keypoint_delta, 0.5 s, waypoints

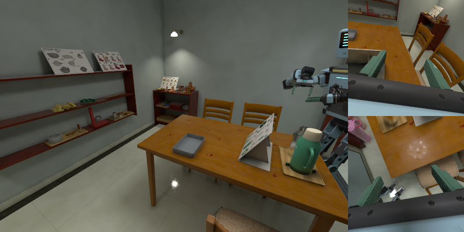R 1111 275 1257, -29 89 -34, -76 0 65, 102. L 986 270 1035, -65 26 71, 74 1 67, 80. Base. Camera 1413, 0 36 93, 100 1 0

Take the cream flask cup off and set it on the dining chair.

R500500499500500501500500501 L500500499 B524567500
